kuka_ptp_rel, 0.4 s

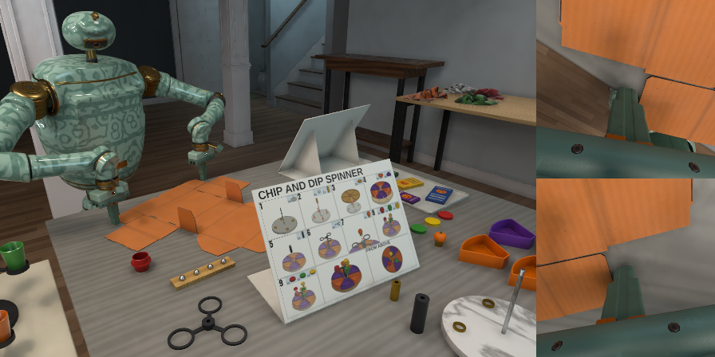R joints 69 53 -87 124 93 -98 101, 380 -212 16, 0 1 -100, 0 -100 -1, 0. L joints 65 55 -82 124 92 -101 101, 380 221 14, 1 0 -100, 1 -100 0, 0. Torso joints 274. Base. Camera 1381 -860 617, -49 78 -39, 85 53 -1

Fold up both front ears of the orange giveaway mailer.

R: PTP_REL {A1 -0.25, A2 -1.02, A3 -0.28, A4 -0.51, A5 -0.50, A6 0.02, A7 0.57}
L: PTP_REL {A1 -0.01, A2 -1.04, A3 -0.22, A4 -0.67, A5 -0.21, A6 -0.13, A7 0.42}
